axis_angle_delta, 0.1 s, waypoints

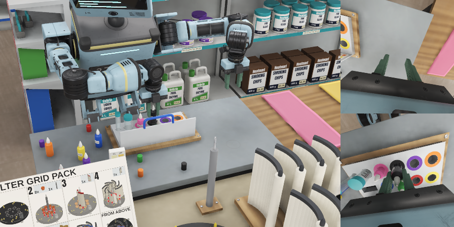R 388 77 82, 0 0 -100, -1 100 0, 26. L 412 429 169, 0 0 -100, 0 100 0, 45. Base. Camera 1914 -425 1142, -78 30 -55, 34 94 2

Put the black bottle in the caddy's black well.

right position: 0.1 0.1 -2.8; rotation: -0.12 -0.42 -0.90 0.4; gripper: 2.1
left position: -0.1 0.0 0.0
base: 0.0 0.0 0.0
